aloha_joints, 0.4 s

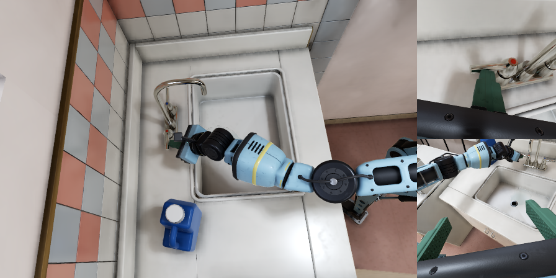R joints 80 -13 -16 92 69 -110 166, 426 88 1306, -5 82 -57, 100 3 -4, 110. L joints 66 49 -50 38 -129 29 22, 642 676 918, 69 36 -62, 46 -89 0, 0. Torso joints 499. Camera 260 772 1827, 32 -19 -93, -68 -73 -8
[1.148, 0.863, -0.878, 0.671, -2.254, 0.505, 0.380, 0.00, 1.405, -0.233, -0.282, 1.608, 1.205, -1.912, 2.896, 1.00, 0.499]

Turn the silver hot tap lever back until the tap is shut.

[1.084, 0.955, -0.868, 0.865, -2.357, 0.558, 0.557, 0.36, 1.403, -0.233, -0.282, 1.613, 1.206, -1.913, 2.898, 1.00, 0.499]
